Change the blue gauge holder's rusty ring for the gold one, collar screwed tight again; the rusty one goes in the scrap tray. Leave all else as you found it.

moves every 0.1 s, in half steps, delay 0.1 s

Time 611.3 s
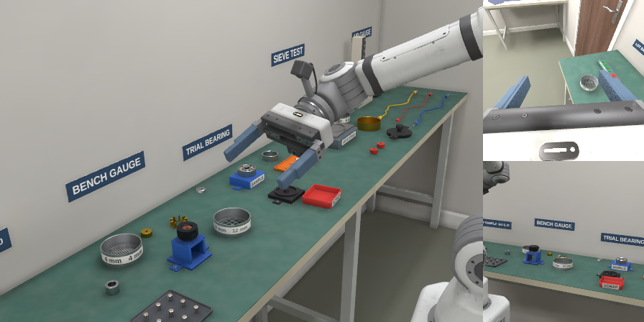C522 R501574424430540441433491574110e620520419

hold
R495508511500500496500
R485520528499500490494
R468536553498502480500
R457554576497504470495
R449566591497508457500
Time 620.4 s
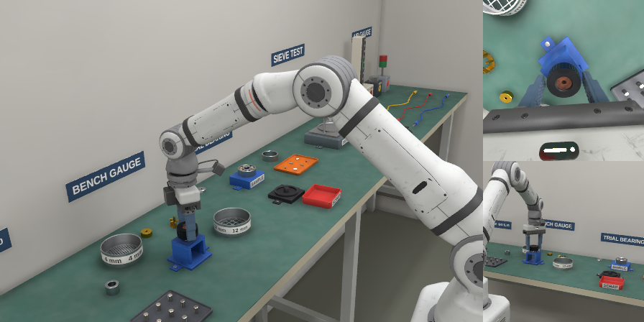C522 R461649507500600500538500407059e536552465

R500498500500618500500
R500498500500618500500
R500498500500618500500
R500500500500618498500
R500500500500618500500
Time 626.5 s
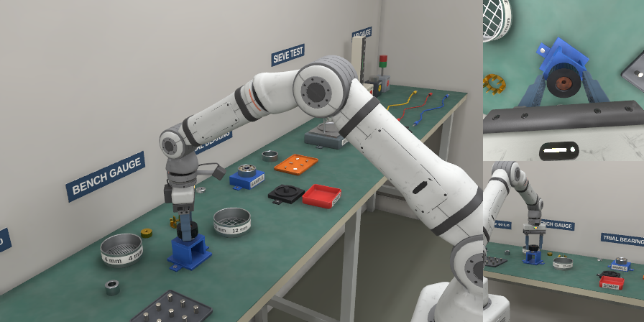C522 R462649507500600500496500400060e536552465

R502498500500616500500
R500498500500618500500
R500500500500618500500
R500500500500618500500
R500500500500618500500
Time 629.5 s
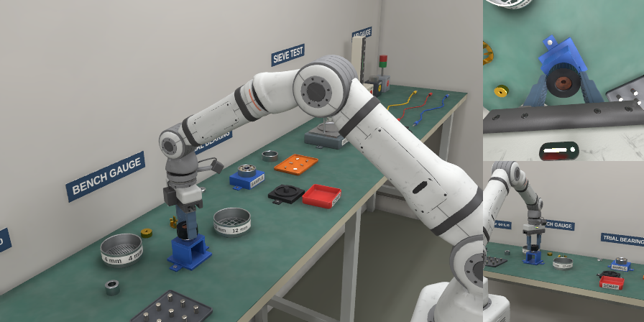C522 R462649507500600501557501418050e536551465

R500494500498382500500
R500494500498382500500
R500494500498382500500
R500494502498382500500
R500494502500382500500
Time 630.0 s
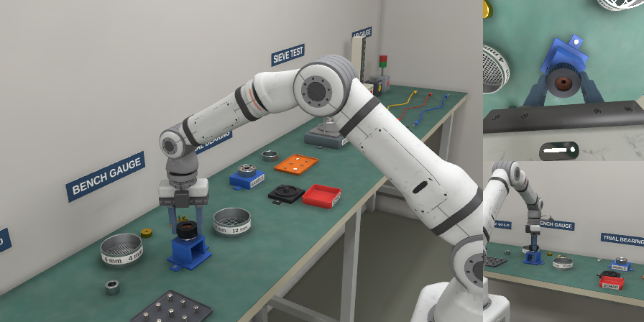C522 R462649507500600500600500509050e536551465

R500494502500390500500
R500494502500430500500
R500494502500472500500
hold
hold
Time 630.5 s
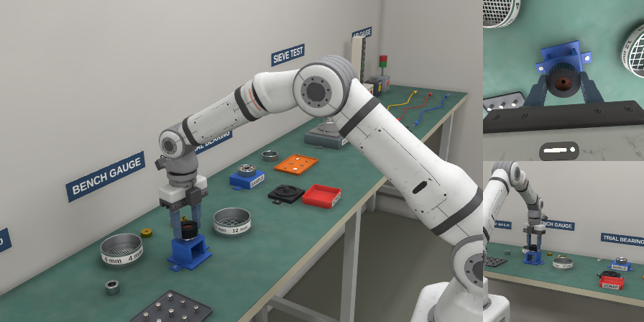C522 R462649507500600500568500574050e536552465

R500494502500500500510
hold
R500494500500502500500
hold
R500502498500508500500
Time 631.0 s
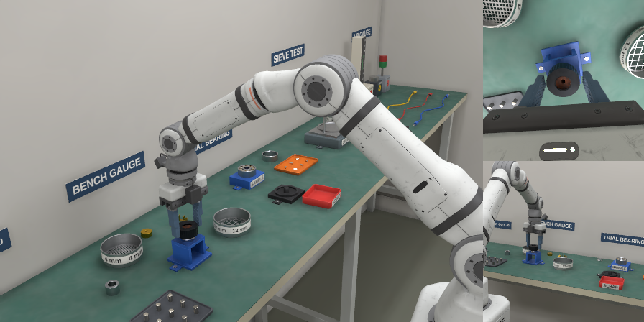C522 R461648507500600500568500574060e536551465

R502502500500546500500
R502502500500590500500
R500502500500614500500
R500502500500618500500
R500502500500618498500
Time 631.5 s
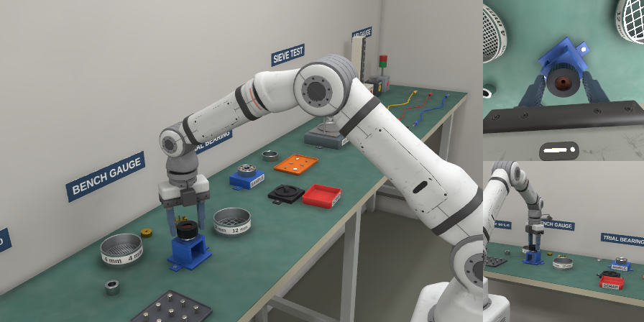C522 R462648507500600500596500529060e536551465

R502500500500618498500
R500500498500616500500
R500500498500616500500
R500500500500618500500
R500500500500618500500
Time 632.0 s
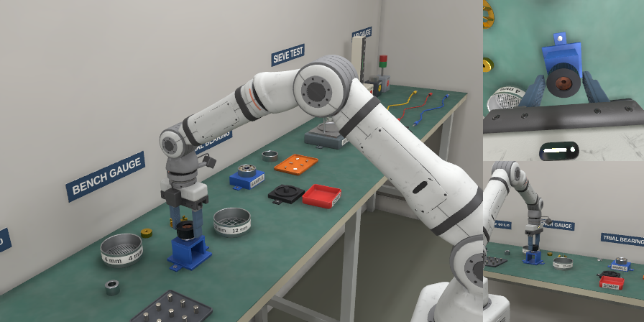C522 R462649507500600500579500439060e536552465

R500500500500618500500
R500498500500618498500
R500500500500618498500
R500500500500618500500
R502500500500616500500
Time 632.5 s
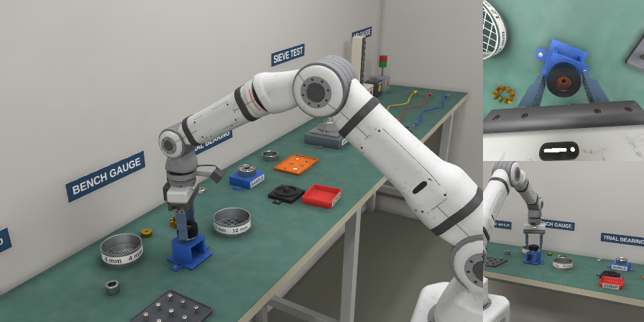C522 R461649507500600500485500401060e536552465

R502498500500616500500
R500500500500618500500
R500500500500618500500
R500500500500618500500
R500498500500618500500
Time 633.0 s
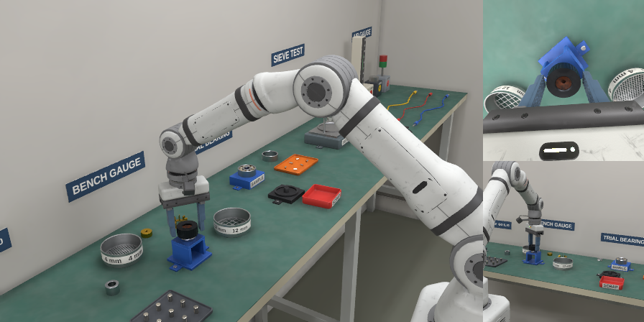C522 R462649507500600500403500474060e536552465

R500498500500618500500
R500498500500610498481
R500500500500570500500
R500500498500526500500
R502500498500504500500
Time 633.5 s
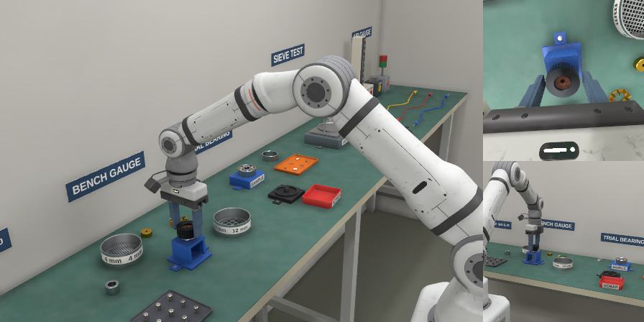C522 R461649507500600500422500562055e536552465

R500498500
hold
R500498500500492500500
R500498500500454500500
R500496500500410500500
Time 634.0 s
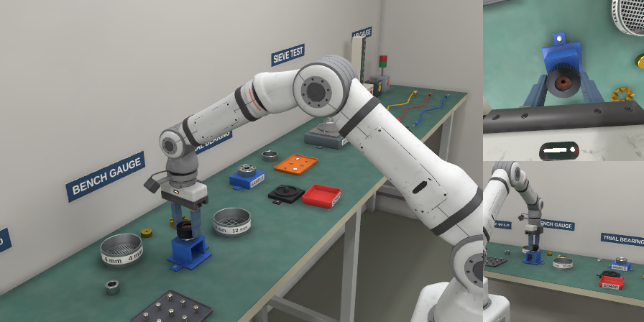C522 R462649507500600500422500562050e536552465

R500496500500386500500
R500494500500382502500
R500494500500382502500
R500494500500382502500
R500492500500384502500
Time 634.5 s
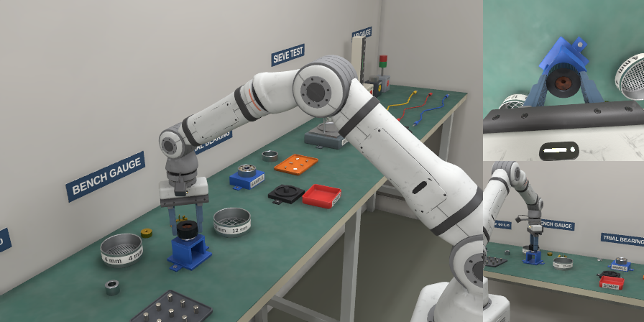C522 R462649507501600500404501473049e536552465

R500492500498384502500
R500492500498382502500
R500492500498382502500
R500492500500382502500
R500492500498382502500
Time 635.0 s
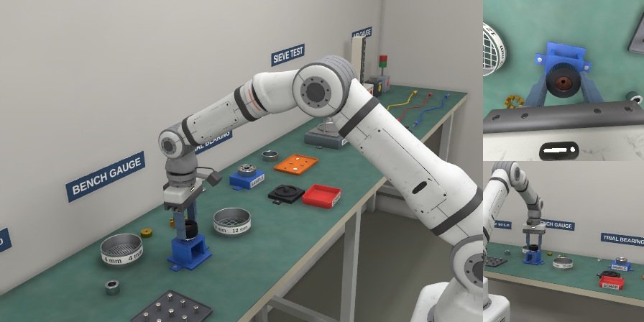C522 R462649507501600500476501403050e536552465

R500492500498382502500
R500492500498382502500
R500492500498382502500
R500492502498382500500
R500492502500382500500
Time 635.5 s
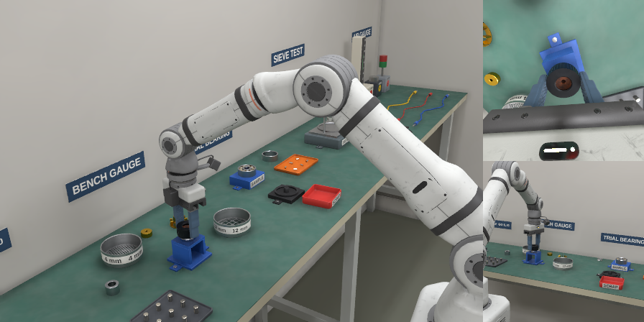C522 R462649507500600500573500431049e536551465

R500492502500382500500
R500492502500382500500
R500490502500384500500
R502496500498384500500
R502498498498390500500
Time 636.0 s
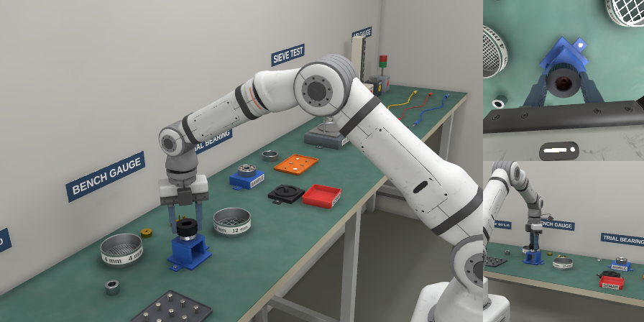C522 R461648507500600501596500529049e536551465

R502498498500428500500
hold
R500498500500496500500
hold
R500496500
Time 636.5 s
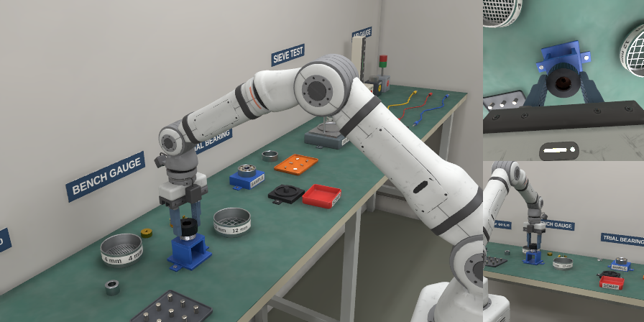C522 R462647507500600500568499574049e536551465

R500480498
R502460498
R506436497
R517426492
R545452475500498500500
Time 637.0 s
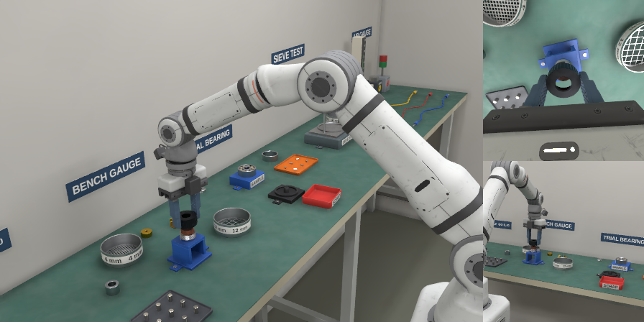C522 R462640507500600500568500573049e538549464

R575494458
R588526450500498500500
R584540451
R567560461
R547580475500498500500
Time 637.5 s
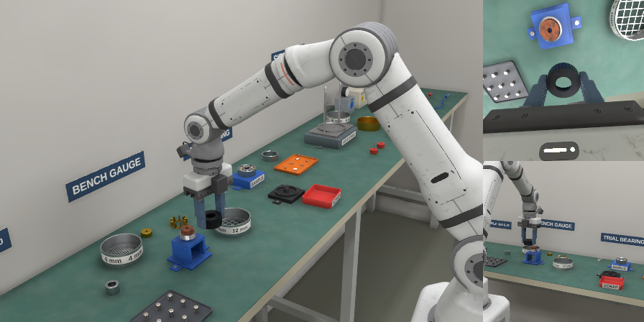C522 R477638498500600501567500574049e551536457

R526594487
R511594495
R502578500
R500556500
R500534500500500500500
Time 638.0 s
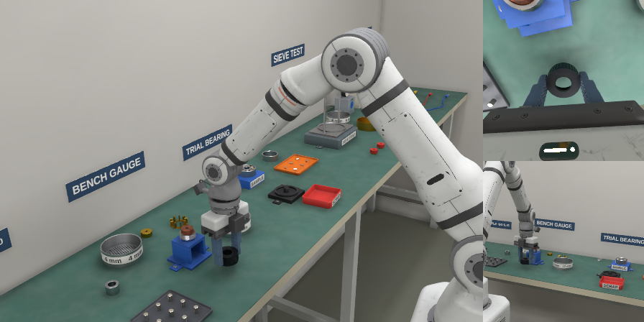C522 R486661493500600500566500575049e546540459

R500520500
hold
R500500500
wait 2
R500500500500500500517
hold
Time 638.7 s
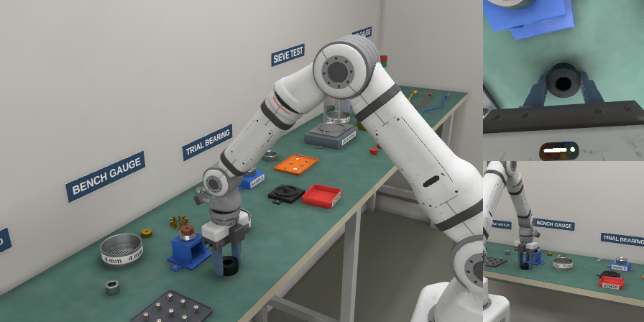C522 R485667493500600500566500575049e544542461

hold
hold
hold
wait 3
R500480500
R500454500502500502500
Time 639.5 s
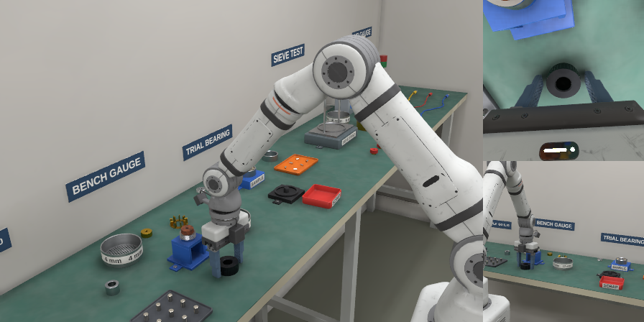C522 R485667493500600500566500575066e544542461

R496426502509498511500
R491414505516498518495
R481412512519496524500
R467424520521496527493
R450444531523496527500
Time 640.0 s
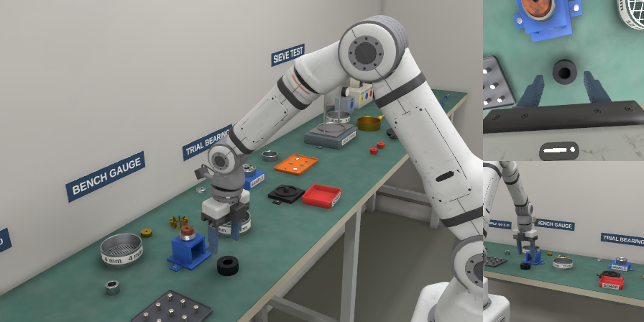C522 R483649495488599510565500576061e555533454

R437462537523498527496
R425480542521498527500
R421494543521498527500
R433504537516498520500
R453508525511498513500
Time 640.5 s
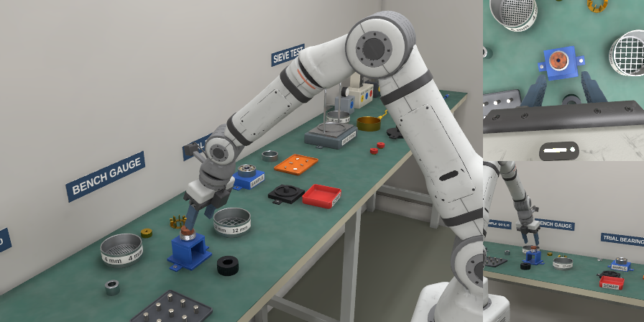C522 R467640504465590528563500578055e555533453

R476506513
hold
hold
R502500500
R502502500500500500494
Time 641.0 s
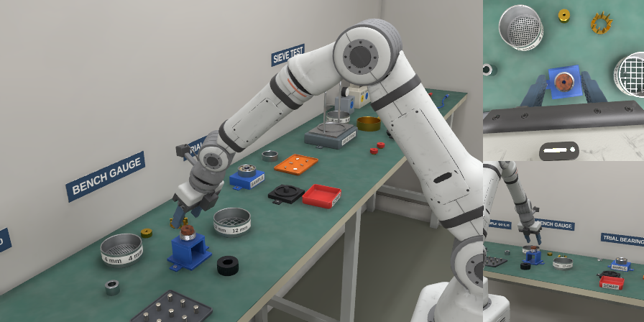C522 R460641508460586532562500578055e551535454

R500514500
R500528500500500500489
R500530500
R500522500
hold
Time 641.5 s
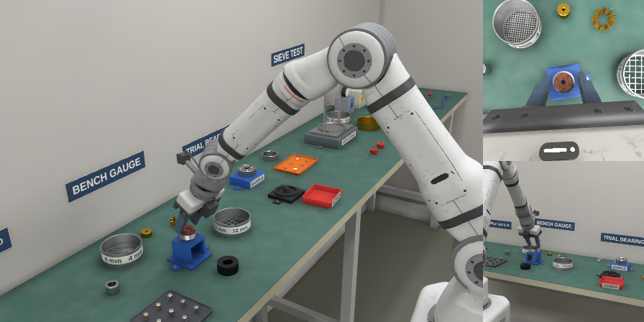C522 R460646508460586532562500578044e549537456

R500504500
hold
R500500500500500500476
hold
hold
hold
